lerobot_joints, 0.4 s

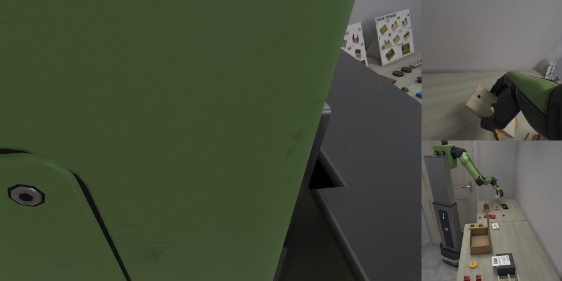R joints -12 41 95 -97 118, 304 -522 120, 4 -13 -99, -38 -92 10, 55, tips 15 10 124, 21 79 125, 4 79 126, -12 79 121. Torso joints 930. Base. Camera -18 118 686, -7 -78 -62, -99 10 -2
{"j1.pos": -12.3, "j2.pos": 41.0, "j3.pos": 95.0, "j4.pos": -97.0, "j5.pos": 117.9, "grip.pos": 57, "thumb_x.pos": 14.8, "thumb_y.pos": 9.6, "thumb_z.pos": 124.2, "index_x.pos": 21.1, "index_y.pos": 79.4, "index_z.pos": 125.5, "middle_x.pos": 3.9, "middle_y.pos": 79.0, "middle_z.pos": 125.5, "ring_x.pos": -12.1, "ring_y.pos": 78.9, "ring_z.pos": 121.5, "t1.pos": 929.8, "forward.pos": 0.0, "left.pos": 0.0, "turn_left.pos": 0.0}

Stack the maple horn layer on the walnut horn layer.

{"j1.pos": -29.6, "j2.pos": 48.2, "j3.pos": 110.0, "j4.pos": -89.2, "j5.pos": 119.6, "grip.pos": 42, "thumb_x.pos": 14.4, "thumb_y.pos": 31.6, "thumb_z.pos": 121.2, "index_x.pos": 20.9, "index_y.pos": 68.0, "index_z.pos": 124.2, "middle_x.pos": 4.1, "middle_y.pos": 71.5, "middle_z.pos": 124.2, "ring_x.pos": -12.5, "ring_y.pos": 75.7, "ring_z.pos": 121.5, "t1.pos": 929.8, "forward.pos": 0.0, "left.pos": 0.0, "turn_left.pos": 0.0}
